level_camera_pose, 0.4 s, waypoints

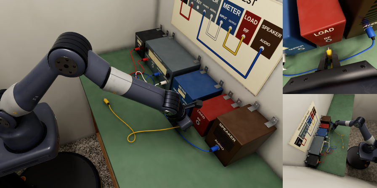R 220 673 483, 49 84 23, 41 0 -91, 16. Base. Camera 730, 3 72 70, 100 -4 0
R555668371549584523541500409016 B500500500

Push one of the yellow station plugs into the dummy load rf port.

R559668370549584523542501409000
